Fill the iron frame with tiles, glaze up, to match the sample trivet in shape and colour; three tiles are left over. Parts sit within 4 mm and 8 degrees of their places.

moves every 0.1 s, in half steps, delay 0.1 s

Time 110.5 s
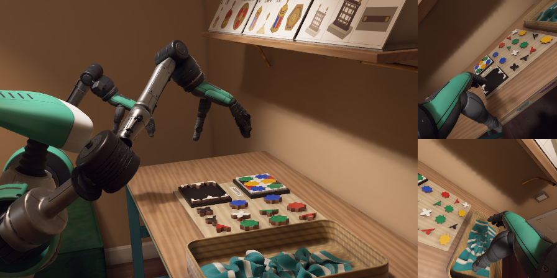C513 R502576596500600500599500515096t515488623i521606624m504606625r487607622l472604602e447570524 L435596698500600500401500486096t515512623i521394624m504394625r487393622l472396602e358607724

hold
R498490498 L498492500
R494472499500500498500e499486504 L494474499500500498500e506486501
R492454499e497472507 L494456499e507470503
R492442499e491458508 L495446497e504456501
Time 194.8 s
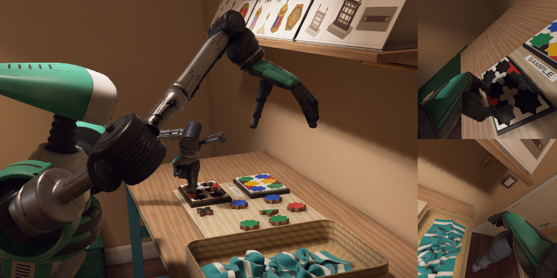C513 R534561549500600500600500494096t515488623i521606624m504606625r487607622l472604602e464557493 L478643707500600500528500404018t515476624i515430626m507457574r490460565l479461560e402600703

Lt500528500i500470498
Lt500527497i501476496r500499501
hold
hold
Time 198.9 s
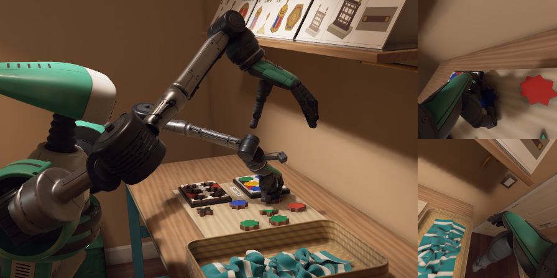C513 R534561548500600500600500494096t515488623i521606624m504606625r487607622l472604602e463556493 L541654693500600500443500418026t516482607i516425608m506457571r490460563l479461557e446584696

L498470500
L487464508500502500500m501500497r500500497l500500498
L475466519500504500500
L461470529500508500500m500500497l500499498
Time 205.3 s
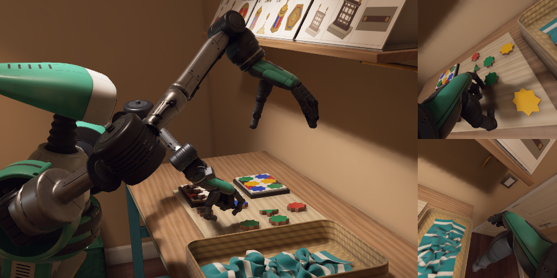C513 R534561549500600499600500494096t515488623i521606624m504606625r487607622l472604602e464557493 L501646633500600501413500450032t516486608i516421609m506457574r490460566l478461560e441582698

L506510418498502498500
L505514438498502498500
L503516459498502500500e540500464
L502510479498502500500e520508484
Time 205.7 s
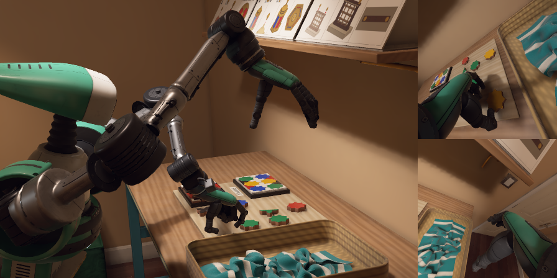C513 R534561548500600500600500494096t515488623i521606624m504606625r487607622l472604602e463557493 L502648616500600501413500452032t516486608i516421609m506457574r490460566l478461560e459571684

L501504494e505500495
hold
hold
hold
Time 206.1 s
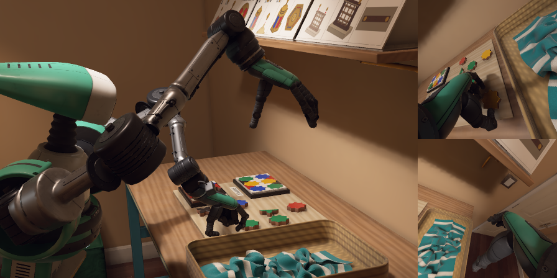C513 R534561549500600500600500494096t515488623i521606624m504606625r487607622l472604602e463556493 L503649615500600500412500452032t516486608i516421609m506457574r490460566l478461560e462572681

hold
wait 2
L500498502
hold
hold
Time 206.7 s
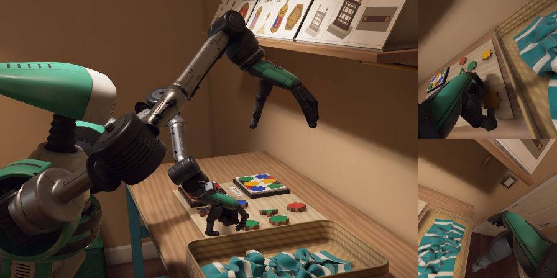C513 R534561548500600500600500494096t515488623i521606624m504606625r487607622l472604602e463557493 L503649615500600500412500452032t516486608i516421609m506457574r490460566l478461560e462572682

hold
L499504504500504500500
L499508506500506500500
L499510506
L500510502
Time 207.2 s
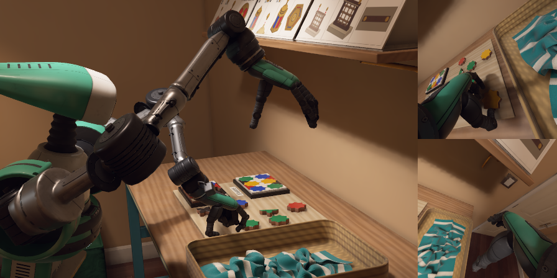C513 R534561548500600500600500494096t515488623i521606624m504606625r487607622l472604602e463557493 L503650616500600500411500454032t516486608i516421609m506457574r490460566l478461560e461572683

L500514500
L500518500t500497498i500503499
L500512500t501495498i501505499
L500504500
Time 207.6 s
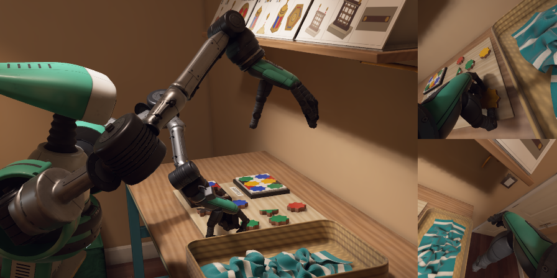C513 R534561548500600500600500494096t515488623i521606624m504606625r487607622l472604602e463557493 L503653616500600500411500454031t516485608i516422608m506457574r490460566l478461560e462574683

Lt500502501i501505500
Lt500499500i500502500
Lt500495499i500503499m500500498r500500498l500500499
Lt500492498i500505498m500500497r500500497l501500497
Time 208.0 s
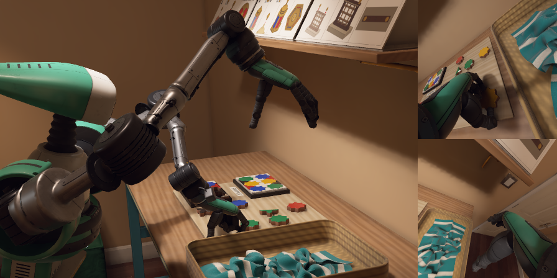C513 R534561549500600500600500494096t515488623i521606624m504606625r487607622l472604602e463557493 L503654616500600500411500454027t516484607i517426608m506457574r490460566l478461560e462574682

Li501506498m500500497r500500497
Lm500500497r500500497l501499497
L500498500m500500497r500500497
L500486500m500500497r500500497l501500498
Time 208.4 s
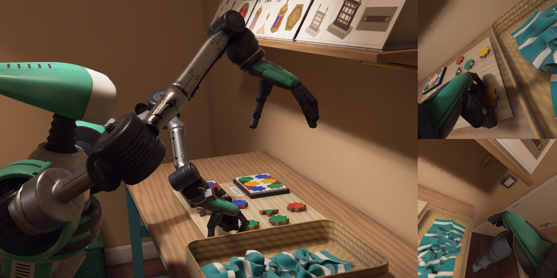C513 R534561548500600500600500494096t515488623i521606624m504606625r487607622l472604602e463557493 L503654616500600500411500454026t517482607i516424608m506457571r490460563l479461556e462574682

L498470502m500500497r500500497l500500498
L495462515
L491464530m500500497r500499497l500500498
L490470548500498500500
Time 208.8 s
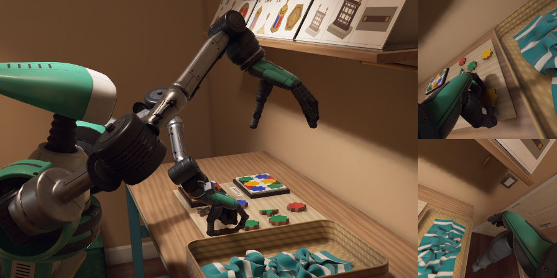C513 R534561548500600500600500494096t515488623i521606624m504606625r487607622l472604602e463557493 L502649617500600500411500454026t517481607i516424608m506457567r490460559l479460554e459572685

L494476566500496500500m500500497l500499498
L501486583500496500500
L505494595500496500500m500499498r499499499
L500498602500494502500
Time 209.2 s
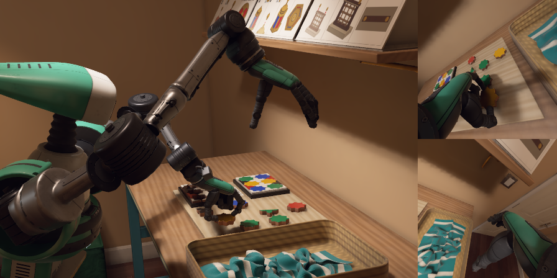C513 R534561548500600500600500494096t515488623i521606624m504606625r487607622l472604602e463557493 L502644631500600500412500453026t516481607i516424608m506457564r491459557l479460552e443578696

L493500607502494502500m500499499r499498499l500499499
L483500607502496500500e381604517
L472502607500494500500e380600499
L464502606e383588482
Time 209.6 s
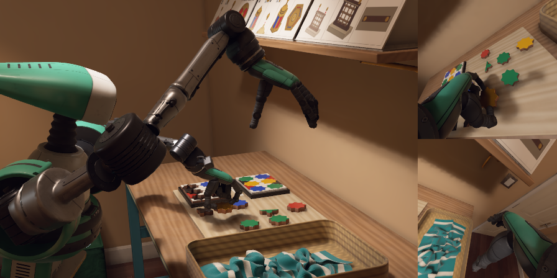C513 R534561549500600500600500494096t515488623i521606624m504606625r487607622l472604602e463557493 L501643654500600499414500450026t516481607i516424608m506455562r490457556l478459551e419599704

L457500599502494500500e391576471
L450500592502494500500e402560463
L448502586502494500500e411548459
L457500587e430536460
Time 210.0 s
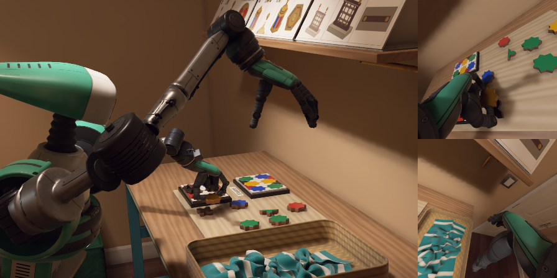C513 R534561549500600500600500494096t515488623i521606624m504606625r487607622l472604602e463557493 L491644676500600499416500446026t516481607i516424608m506455562r490457556l478458551e394616698

L467498589500496500500e450522468
L472502594500494502500e466512478
L475502596500494502500e474510482
L479504587502496500500e479508485
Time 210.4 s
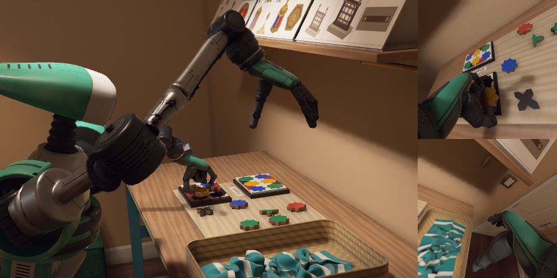C513 R534561549500600500600500494096t515488623i521606624m504606625r487607622l472604602e463557493 L483644696500600500418500443026t516481607i516424608m506455562r490457556l478458551e382622690

L481510575502496500500e486504490
L486514557
L491516538500498500500
L495510519
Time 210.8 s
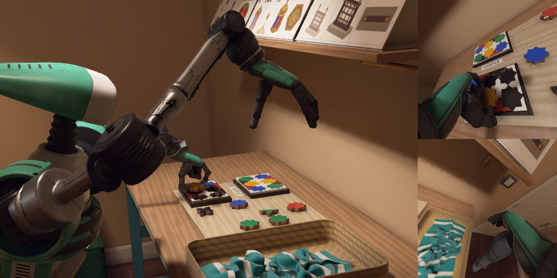C513 R534561549500600500600500494096t515488623i521606624m504606625r487607622l472604602e463557493 L479646713500600500419500441026t516481607i516424608m506455562r490457556l478458551e379623688

hold
hold
hold
hold
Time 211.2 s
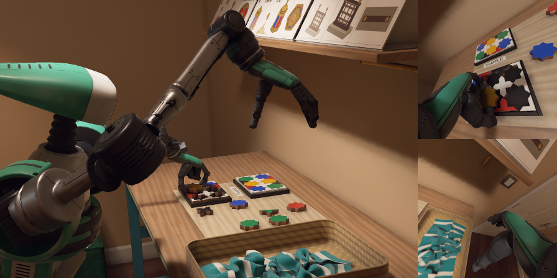C513 R534561549500600500600500494096t515488623i521606624m504606625r487607622l472604602e463557493 L479647716500600500420500440026t516481607i516424608m506455562r490457556l478458551e378623687

hold
L501500496500502500500
L503502493500504500500
L503504495
L502508498
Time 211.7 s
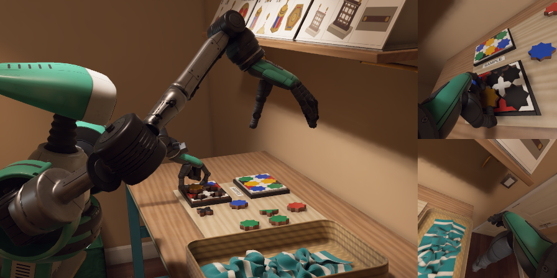C513 R534561549500600500600500494096t515488623i521606624m504606625r487607622l472604602e463557493 L479648715500600500419500442026t516481607i516424608m506455562r490457556l478458551e378623687

L500510500
L500498500
hold
hold
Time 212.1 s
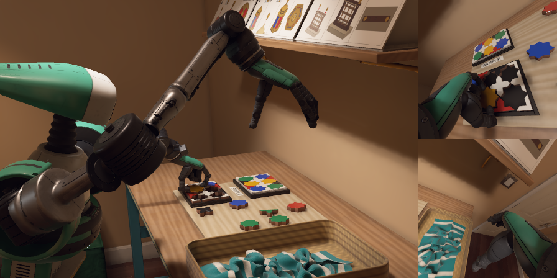C513 R534561548500600500600500494096t515488623i521606624m504606625r487607622l472604602e463557493 L479649714500600500419500442026t516481607i516424608m506455562r490457556l478458551e378624687

L498500500
hold
hold
L500498500
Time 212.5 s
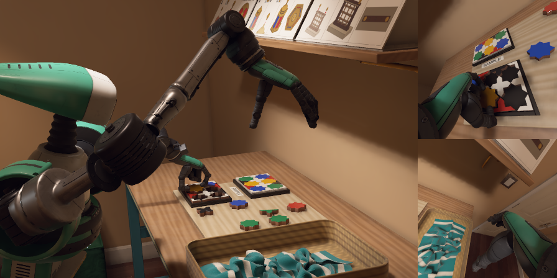C513 R534561549500600500600500494096t515488623i521606624m504606625r487607622l472604602e463557493 L479648715500600500419500442026t516481607i516424608m506455562r490457556l478458551e378624687

L500494500
L500490500
hold
hold
hold
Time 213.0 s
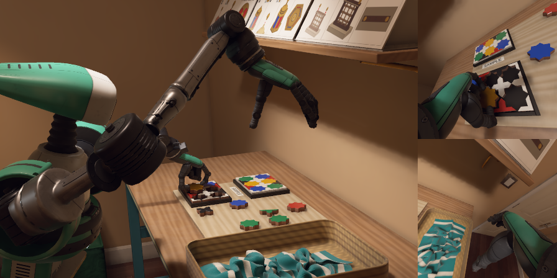C513 R534561549500600500600500494096t515488623i521606624m504606625r487607622l472604602e463557493 L479647715500600500419500442026t516481607i516424608m506455562r490457556l478458551e379624688

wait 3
L500500502
L500504502
L500508502
L500510500
L500498500
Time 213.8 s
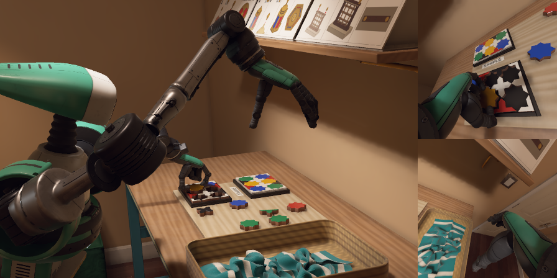C513 R534561549500600500600500494096t515488623i521606624m504606625r487607622l472604602e463557493 L479648715500600500419500442026t516481607i516424608m506455562r490457556l478458551e379624688

L500494500
hold
hold
hold
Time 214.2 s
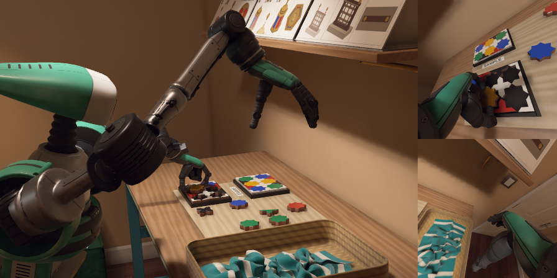C513 R534561549500600500600500494096t515488623i521606624m504606625r487607622l472604602e463557493 L480648715500600500419500442026t516481607i516424608m506455562r490457556l478458551e379624688

hold
L500494500
L500490500
L500492500
hold
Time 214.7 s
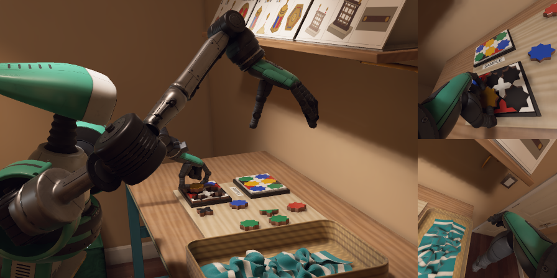C513 R534561549500600500600500494096t515488623i521606624m504606625r487607622l472604602e463557493 L480647715500600500419500442026t516481607i516424608m506455562r490457556l478458551e379624688

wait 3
L498500500500502500500
L496502499
L496504499
L498508498
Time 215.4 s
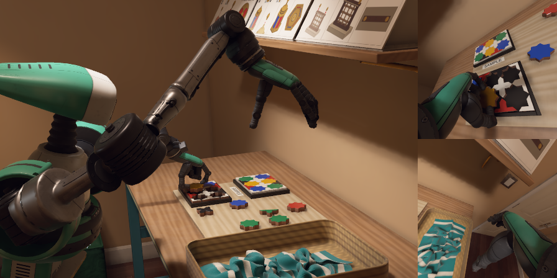C513 R534561549500600500600500494096t515488623i521606624m504606625r487607622l472604602e463557493 L479647715500600500418500442026t516481607i516424608m506455562r490457556l478458551e379624688

L500510498
L500510498
L500510500
L500498500
